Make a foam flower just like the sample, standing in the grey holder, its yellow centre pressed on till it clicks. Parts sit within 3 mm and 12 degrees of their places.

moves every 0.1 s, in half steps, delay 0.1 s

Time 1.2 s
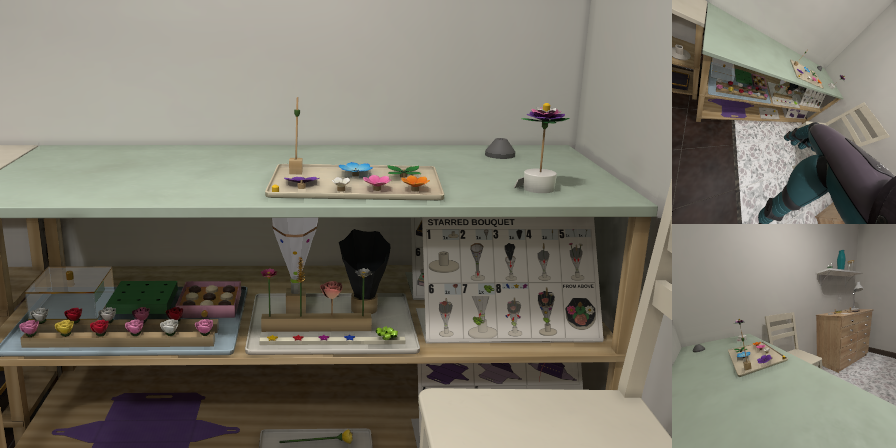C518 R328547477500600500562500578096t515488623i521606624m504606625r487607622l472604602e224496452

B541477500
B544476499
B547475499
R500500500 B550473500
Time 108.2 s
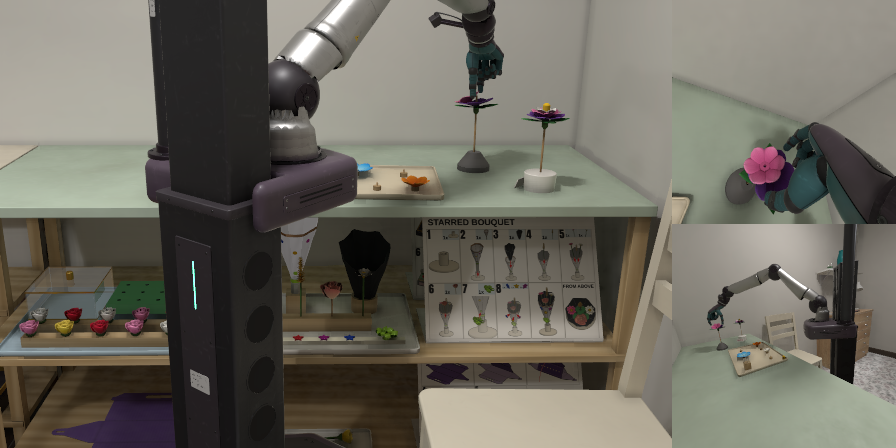C518 R586562714501600502540498592044t515506625i515587626m506543574r490540566l478539560e528487617

R496484499
R496480499
R494480500501502498500
R489480503498508493500
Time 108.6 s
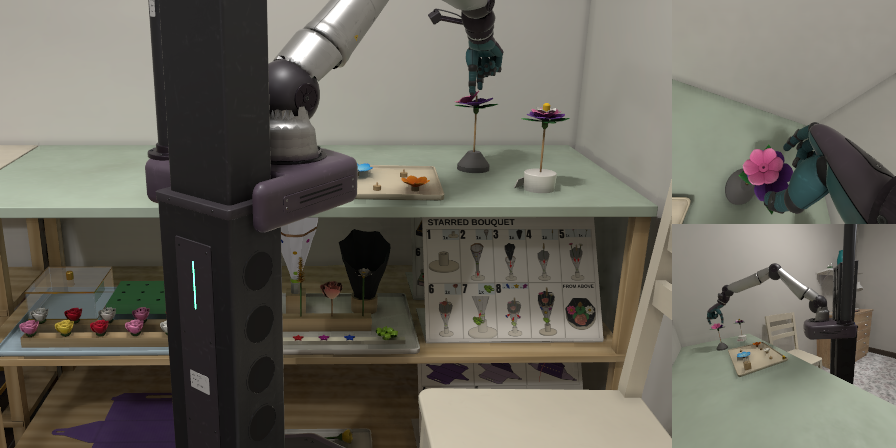C518 R586559714501600502540498592044t515506625i515587626m506543574r490540566l478539560e528487617

R484482503496516486500
R479484506494524479500
R479486506493528475500
R481490506494530473500
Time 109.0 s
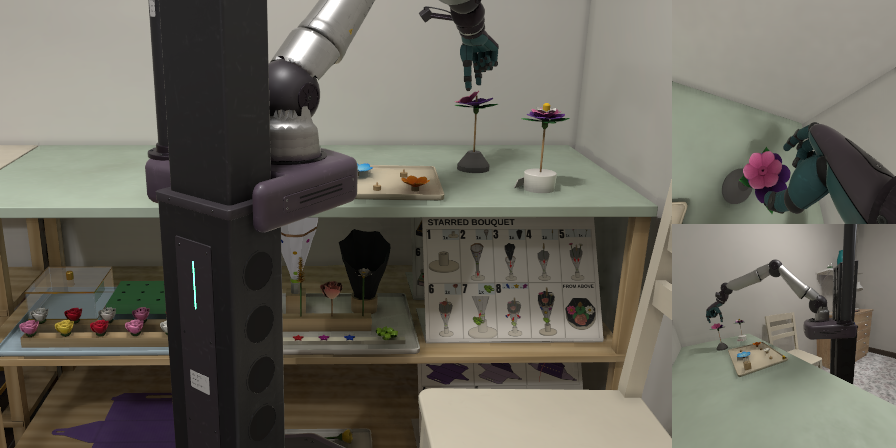C518 R584557715509600499548497588044t515506625i515587626m506543574r490540566l478539560e521484619

R481494506494532473500
R483496507493532470500
R481498506493532470500
R483500507493532470500
